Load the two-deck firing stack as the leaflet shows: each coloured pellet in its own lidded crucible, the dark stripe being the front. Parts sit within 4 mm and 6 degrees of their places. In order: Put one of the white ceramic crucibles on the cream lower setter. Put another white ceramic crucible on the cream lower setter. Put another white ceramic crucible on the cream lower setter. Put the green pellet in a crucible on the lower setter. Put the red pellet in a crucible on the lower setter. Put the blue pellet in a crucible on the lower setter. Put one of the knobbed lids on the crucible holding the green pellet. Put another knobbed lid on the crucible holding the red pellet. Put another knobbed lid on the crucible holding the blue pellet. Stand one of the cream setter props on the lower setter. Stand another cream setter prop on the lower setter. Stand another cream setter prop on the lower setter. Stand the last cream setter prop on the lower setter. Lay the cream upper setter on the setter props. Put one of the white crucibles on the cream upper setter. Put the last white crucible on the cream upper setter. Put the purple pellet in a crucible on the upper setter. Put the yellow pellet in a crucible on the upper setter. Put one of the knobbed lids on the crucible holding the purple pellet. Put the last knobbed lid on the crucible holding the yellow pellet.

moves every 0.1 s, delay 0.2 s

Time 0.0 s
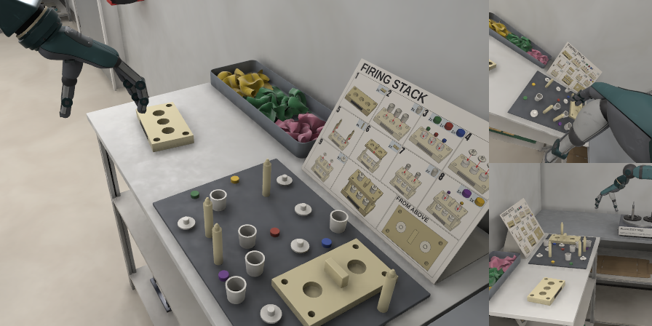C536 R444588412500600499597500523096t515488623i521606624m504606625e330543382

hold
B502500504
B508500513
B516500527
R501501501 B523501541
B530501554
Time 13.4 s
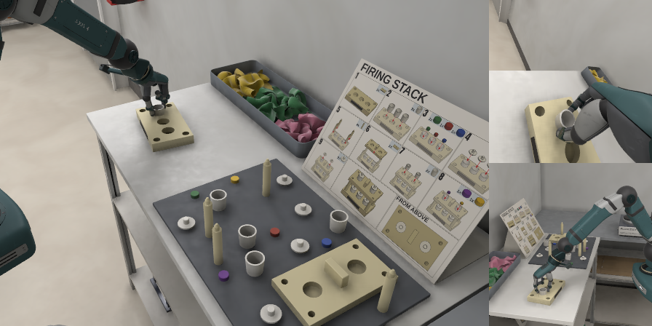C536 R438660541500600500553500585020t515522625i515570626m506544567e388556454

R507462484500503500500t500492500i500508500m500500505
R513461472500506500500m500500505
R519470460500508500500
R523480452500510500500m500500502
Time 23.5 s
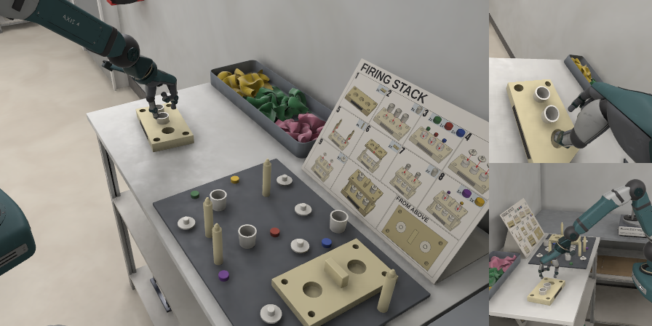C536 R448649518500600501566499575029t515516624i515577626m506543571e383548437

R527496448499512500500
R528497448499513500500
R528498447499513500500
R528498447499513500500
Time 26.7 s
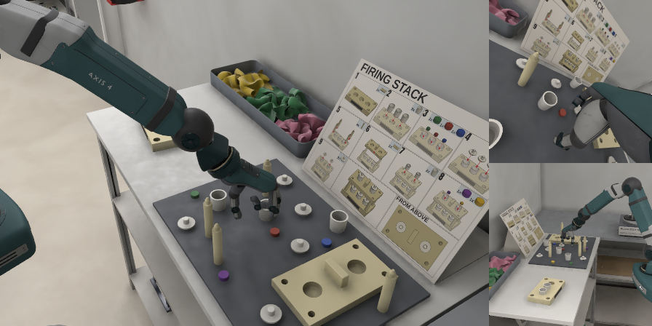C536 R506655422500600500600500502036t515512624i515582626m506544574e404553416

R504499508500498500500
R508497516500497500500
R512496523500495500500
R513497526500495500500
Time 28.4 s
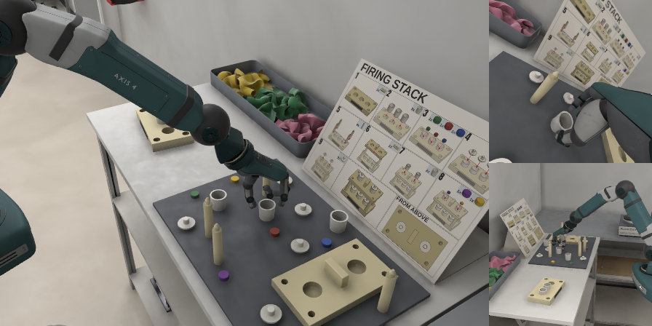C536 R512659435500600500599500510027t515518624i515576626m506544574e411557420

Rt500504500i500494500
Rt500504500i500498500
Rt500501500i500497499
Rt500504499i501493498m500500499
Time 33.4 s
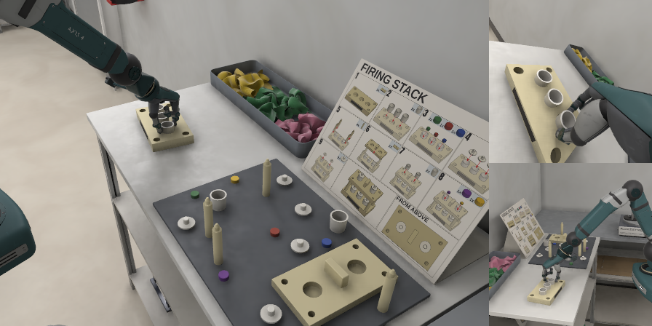C536 R448660517500600500566500575023t515520624i515571625m507544563e387550442

R507473480500504500500m500500506
R513477466500507500500m500500506
R516488457500509500500m500500505
R518499452499511500500
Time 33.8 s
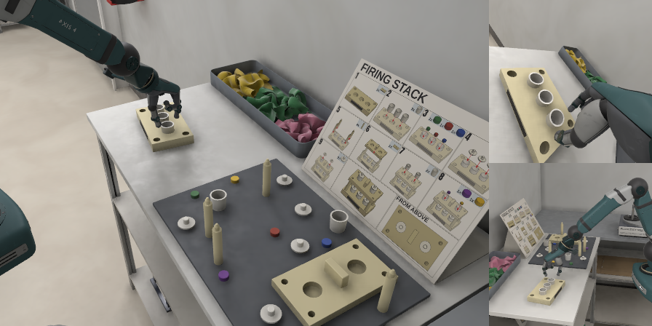C536 R450652512500600501569499572029t515516624i515577626m507543569e384548437

R519505450499511500500
R520507448499512500500m500500501
R520507448500512500500
R520507448500513500500
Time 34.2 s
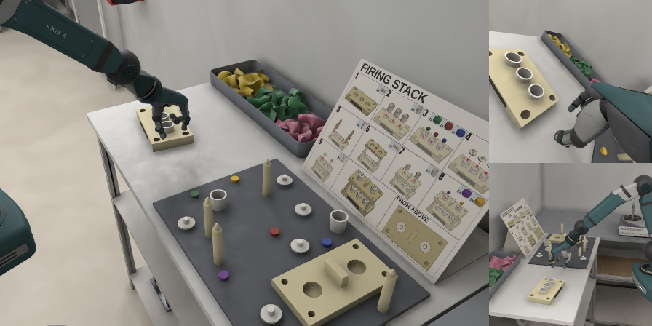C536 R457651493500600501579500561029t515516624i515577626m507543573e381546429

R520506448500513500500
R520506447499513500500
R520507447499513499500
R519508449499512499500
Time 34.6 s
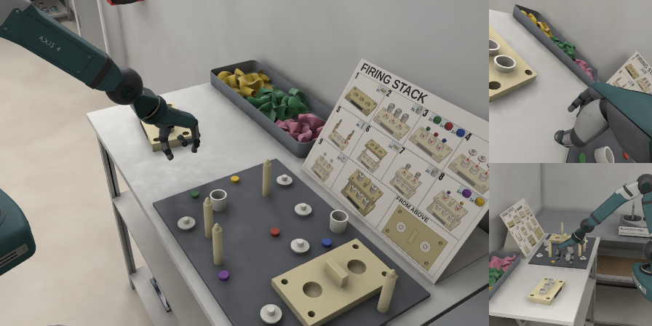C536 R464653473500600501589499546029t515516624i515577626m507543574e380545425

R516512459499510499500
R511517471499507500500
R506515483499504500500
R503510492
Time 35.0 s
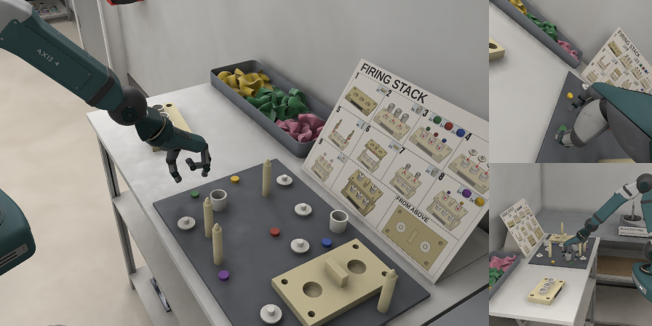C536 R471658455501600501595499531029t515516624i515577626m507543574e382545422

hold
hold
hold
R500500499
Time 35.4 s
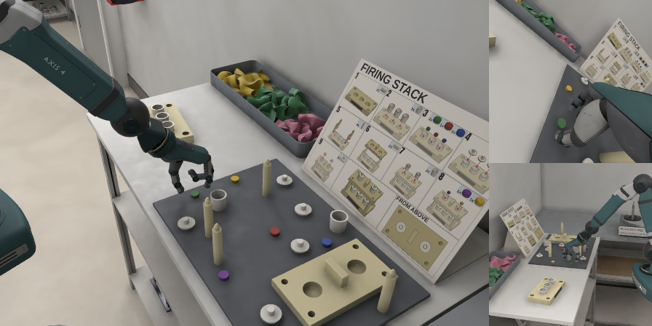C536 R472661453501600500596499529029t515516624i515577626m507543574e386546422

hold
R500505499
R500509499
R500511499
R500509500
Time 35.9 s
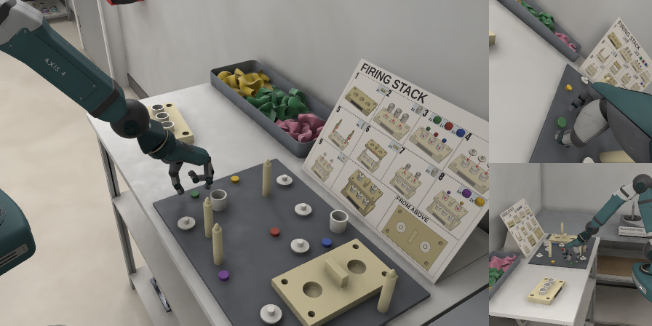C536 R472662452501600500596499529029t515516624i515577626m507543574e386546422

R500505500
hold
hold
R500500500t500505500i500495500
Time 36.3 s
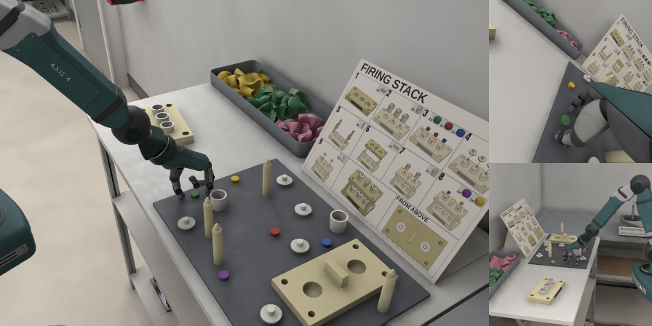C536 R472665452501600500596499529028t515517624i515577626m507543574e389547423

R500499500
R500500500i500494500
Rt500504500i500494500
Rt500504500i500494500
Ri500494500
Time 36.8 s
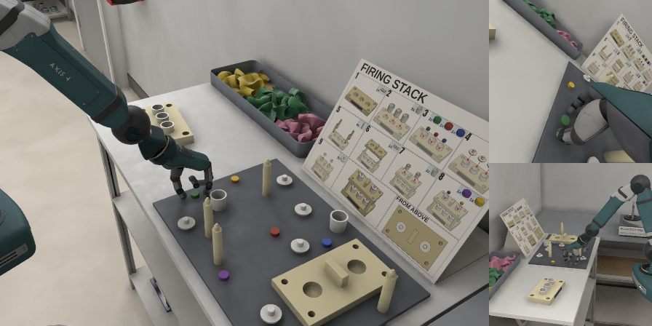C536 R472665452501600500596499529021t515521624i515571626m507543574e389547423

Rt500504500i500494500
Rt500504500i501494500
Rt500504500i501493499
Rt500504500i501493499
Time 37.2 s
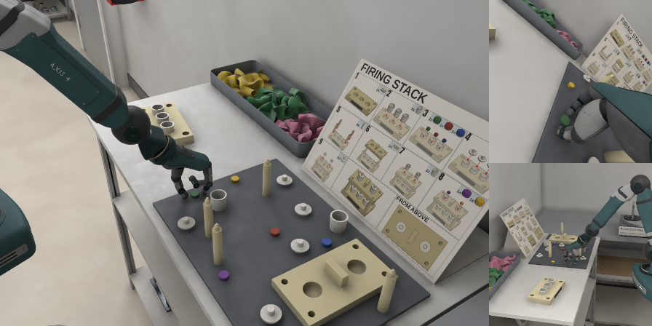C536 R472665452501600500596499529015t515525624i515566626m507543574e389547423

Rt500504500i501493500
Rt500504500
Rt500503499i500498499
Rt500506498i500495497m500500497
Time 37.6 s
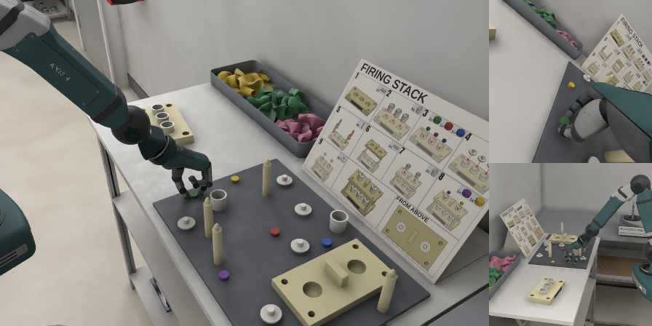C536 R472665452501600500596499529009t515528625i516560626m507543574e389547423

hold
R500499501t500509498i501492498m500500497
R497491508501498500500m500500497
R493482517500496499500m500500497
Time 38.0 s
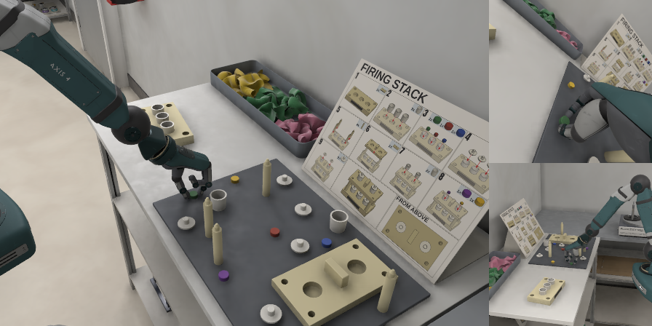C536 R472665452501600500596499529008t515529624i516559625m507544572e389547423

R487481532500491499500m500500497
R483486546500488500500
R481491554500486501500m500500497
R479492556500486501500
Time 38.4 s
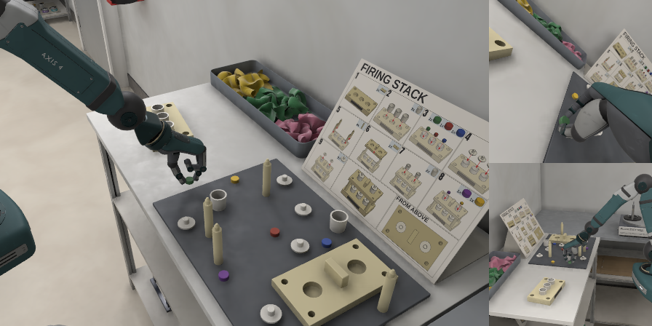C536 R468659461502600500593498538007t515529624i516560626m507544568e384545423

R478493557501486500500
R478493558501486500500t501507499m500501498
R477493558501486500500
R477492558501487500500
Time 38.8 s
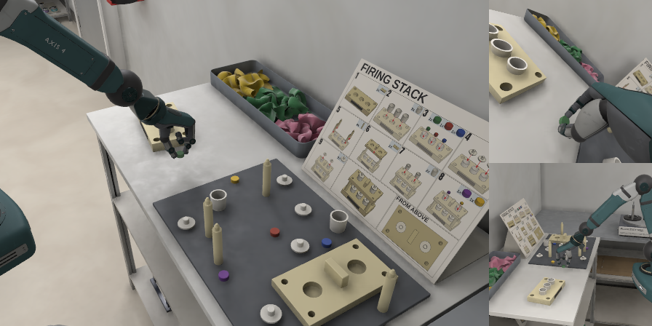C536 R459656486501600500582499557007t515529624i516560626m507544566e382546428

R477492558501487500500
R477493558500488501500
R477493558501488501500
R476493557501489500500
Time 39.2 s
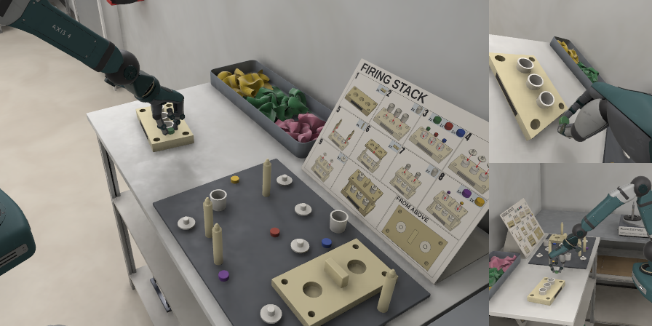C536 R452653505501600500571499570008t515529625i516559626m507545565e383547433

R476493557501489500500
R477494556501490500500
R480501548500492500500
R484507537501494500500
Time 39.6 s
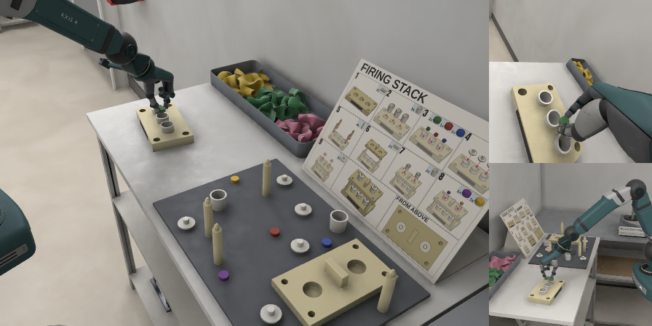C536 R443650528501600501559499580008t515529625i516559626m507545565e384549441

R490510522501496500500
R495508509
R498504502
hold
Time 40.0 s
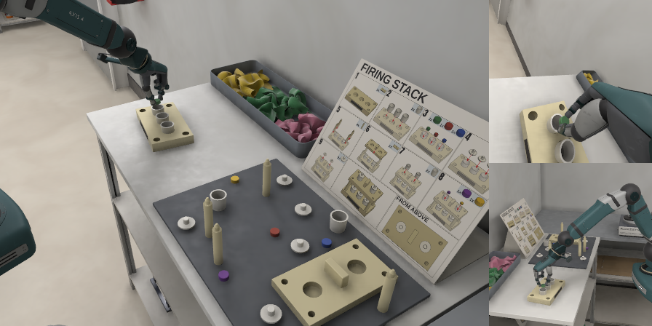C536 R438652541501600501553499585008t515529625i516559626m507545565e386553450

hold
hold
R501504500
R501508501
R501507501
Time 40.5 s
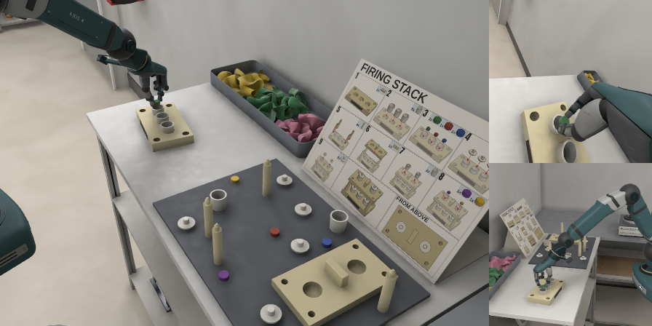C536 R438653541501600501553499585008t515529625i516559626m507545565e386554451

hold
hold
Rt500506498i501494498
Rt500502500i500498500
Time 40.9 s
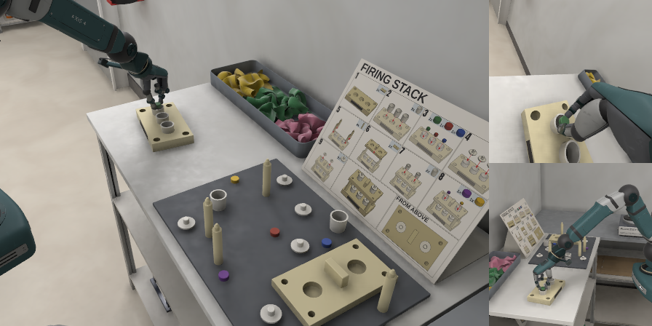C536 R438655541501600501553499585008t515529625i516559626m507545565e387554452

Rt500499500i500501500
Rt500497500i500503500
Rt500495500i499505500
Rt500491499i499512499m500500502
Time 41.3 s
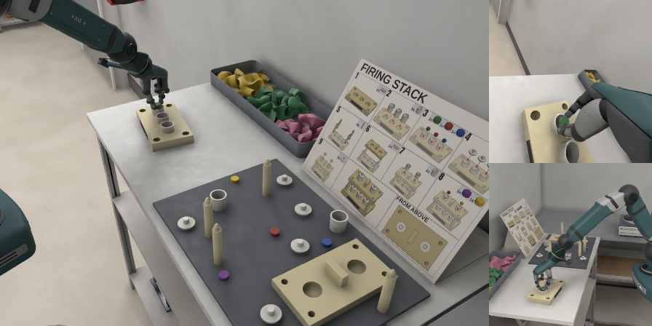C536 R438655541501600501553499585010t515528625i515560626m507545565e387554452

Rt500496500i500509500m500497505
Rt500499500m500498505
R500499499t500502500i500501500m499500506
R504491493500501500500m499501505
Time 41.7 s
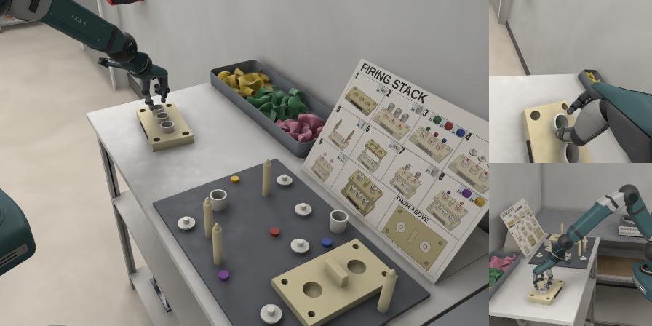C536 R438655541501600501553499585020t515521625i515571626m507543569e387554452

R509484485500503500500
R518485472500506500500
R526491461500509500500m500500501
R531495454500511500500m500500501
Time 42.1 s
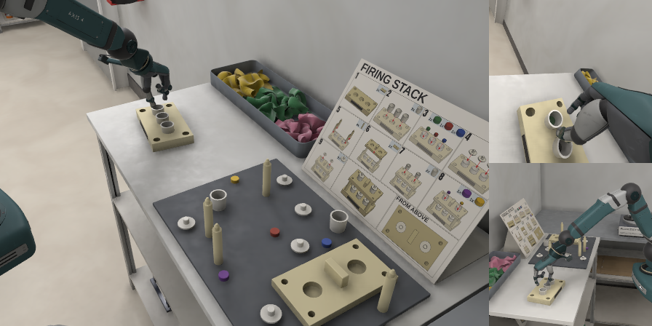C536 R440651537501600501555498583019t515523624i515571625m506543573e386553449

R531496453500511500500
R532497453499511500500
R532498452499511500500
R533498451499512500500
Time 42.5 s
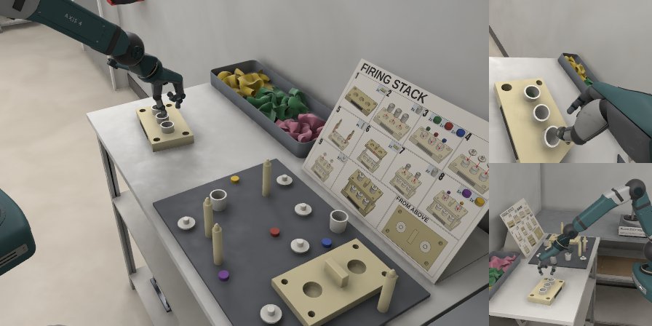C536 R454649517501600502569498573019t515523624i515571625m506543574e385549438

R533497451500512500500
R532497451499512500500
R532497451499512500500
R533497450499512500500
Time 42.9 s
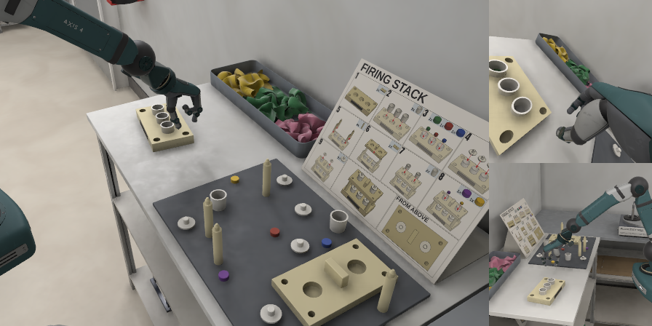C536 R465648500501600501579499561019t515523624i515571625m506543574e386548434

R533497450500512500500
R533498451500512500500
R532498450500512500500
R532497450499512500500
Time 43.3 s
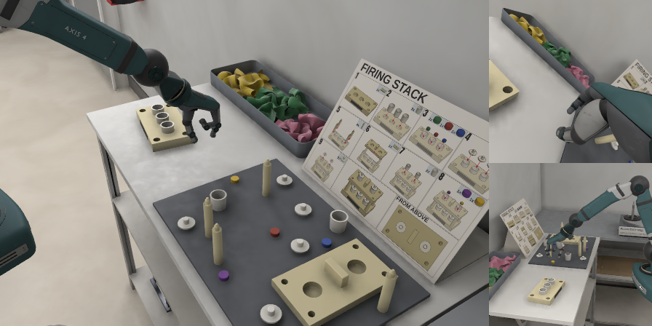C536 R479647478501600501589499545019t515523624i515571625m506543574e388547428

R532497450499512499500
R532498450500511499500
R533498450500511499500
R532500450499511500500
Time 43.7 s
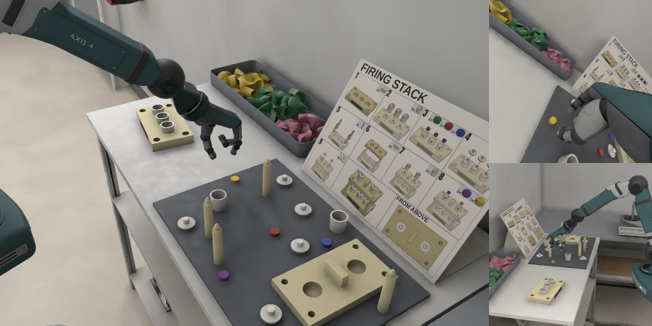C536 R490646462501600501595499531019t515523624i515571625m506543574e391548425

R532502450499511500500
R531506450500510500500
R531509451500510499500
R529516454500509499500
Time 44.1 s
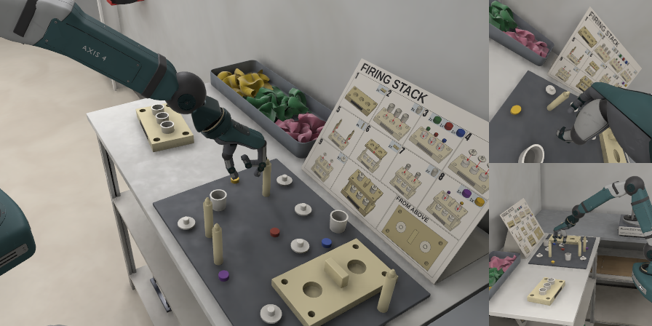C536 R503646442501600500599499516019t515523624i515571625m506543574e397550422

R526524458500508500500
R519528469499505500500
R511528481499503499500
R505520491
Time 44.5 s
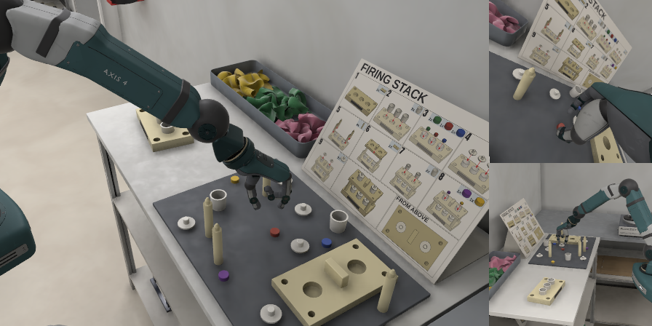C536 R514654425500600500600500503019t515523624i515571625m506543574e408555418

R501512496
R500504499500500500500
hold
R500500500
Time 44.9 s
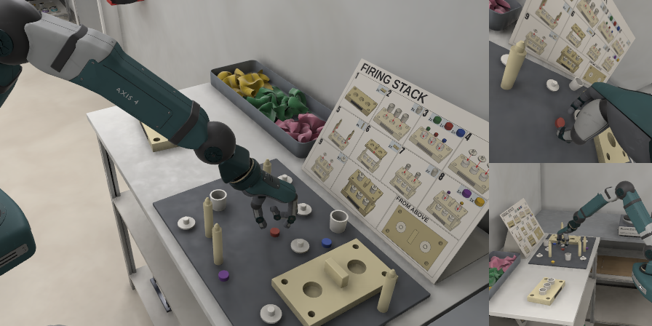C536 R516661421501600500600499502019t515523624i515571625m506543574e414559416

hold
R500501500
R501505500
R501510501
R501511501
R500509500
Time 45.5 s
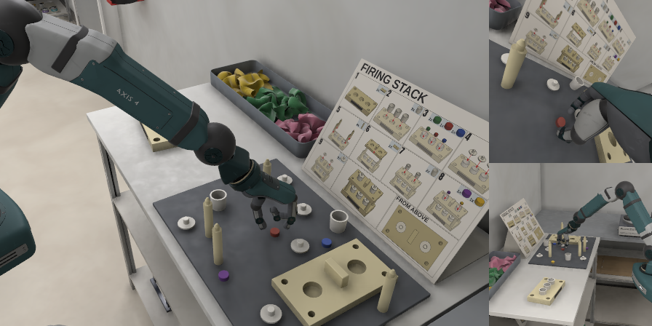C536 R516662421501600500600499502019t515523624i515571625m506543574e415560416

R500505500
hold
hold
Rt500505500i500495500
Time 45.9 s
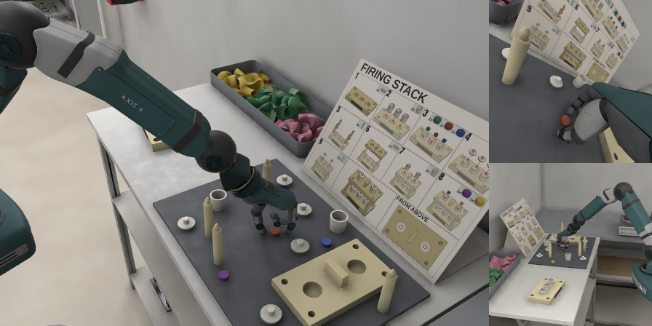C536 R516665422501600500600499502019t515523624i515571625m506543574e416560416

R500500500
Ri500495500
R500501500t500505500i500495500
Rt500505500i500495500
Rt500505500i500494500
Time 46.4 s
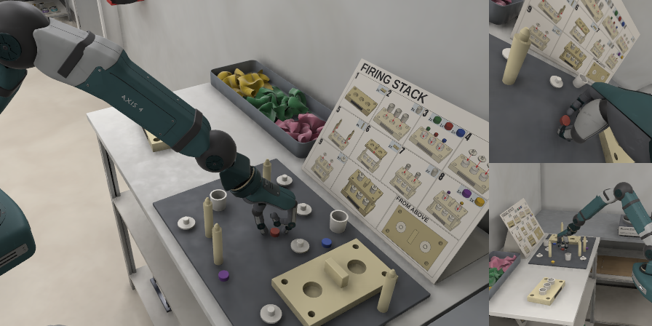C536 R516665422501600500600499502014t515526625i515567626m506543574e416560416

Rt500506500i500494500
Rt500507500i500494500
Rt500506499i500498500
R501500500t501507498i501495498m500500499
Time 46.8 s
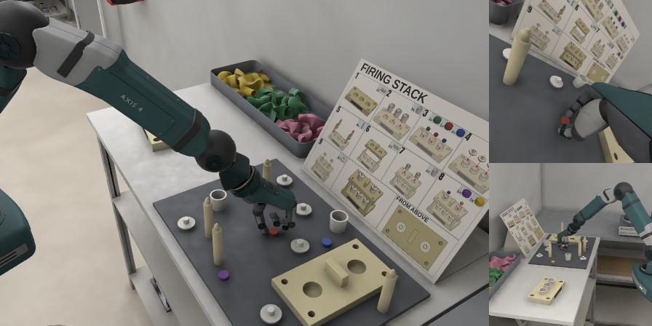C536 R516665422501600500600499502009t515528625i515561626m506543574e416560416

R499490502t501510497i501493497m500500497
R495478507500499499500i501492497
R486471520500496499500t500510498i501491498m500500497
R478473533500493500500m500500497
